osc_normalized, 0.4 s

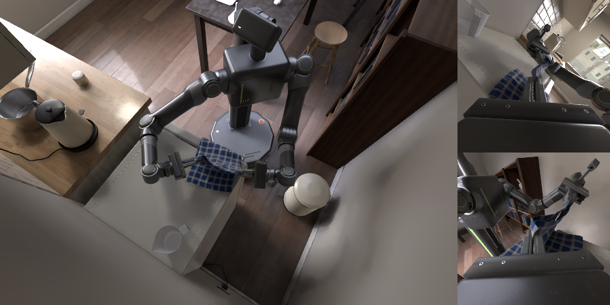R 426 -373 127, -14 98 -17, 99 12 -10, 2. L 530 -220 133, -37 -92 -13, -78 23 58, 3. Camera 836 -354 1103, -38 11 -92, 25 97 1

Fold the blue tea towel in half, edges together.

[-0.200, 0.175, 0.134, -0.160, -0.268, 0.203, 1.00, -0.164, 0.138, 0.112, -0.063, 0.031, -0.094, 1.00]
